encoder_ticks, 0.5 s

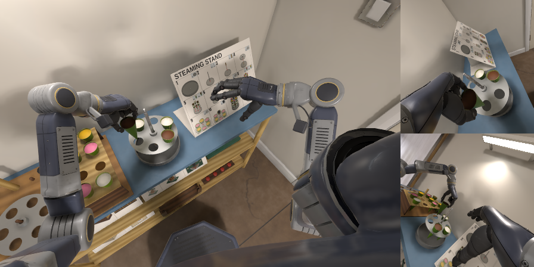R joints 84 23 -48 112 89 -90 -52, 410 -231 313, 35 45 -82, 50 65 57, 96, tips 15 -12 123, 21 106 124, 4 106 125, -13 107 122, -28 104 102. L joints 10 36 -21 91 36 -93 -29, 525 76 232, 1 0 -100, -61 79 0, 29, tips 15 -16 124, 15 -75 125, 6 -44 68, -10 -41 61, -22 -39 56. Torso joints 646. Base. Camera 99 -25 734, 51 -19 -84, -34 -94 0
2999,2311,1498,3326,3064,1019,1458,96,15,-12,123,21,106,124,4,106,125,-13,107,122,-28,104,102,2163,2460,1806,3087,2454,992,1714,29,15,-16,124,15,-75,125,6,-44,68,-10,-41,61,-22,-39,56,646,0,0,2048

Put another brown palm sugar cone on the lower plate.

2999,2311,1498,3327,3064,1019,1458,96,15,-12,123,21,106,124,4,106,125,-13,107,122,-28,104,102,2170,2397,1797,3060,2435,1065,1667,14,15,-20,123,15,-71,125,6,-44,69,-10,-41,62,-21,-39,56,646,0,0,2048
